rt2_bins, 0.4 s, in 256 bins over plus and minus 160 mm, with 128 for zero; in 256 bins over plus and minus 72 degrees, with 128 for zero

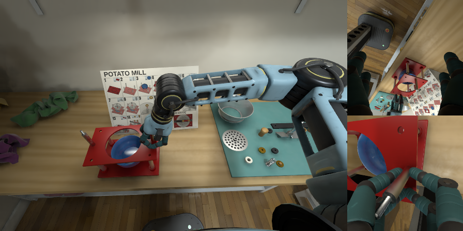R 377 23 1000, 3 30 -95, -10 -95 -30, 7, tips 18 -10 131, 19 13 130, -19 5 130, -19 -4 130. L 248 474 1161, 8 -22 -97, 93 36 0, 112, tips 19 66 131, 19 -66 131, -19 -66 131, -19 66 131. Base. Camera 130 -10 1412, 64 -11 -76, -16 -99 0

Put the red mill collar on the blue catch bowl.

0 128 128 120 128 128 128 255 128 128 128 128 128 128 128 128 128 128 128 128 128 128 128 128 128 128 0 128 128 128 128 128 128 128 128 128 128 128 128 128 128 128
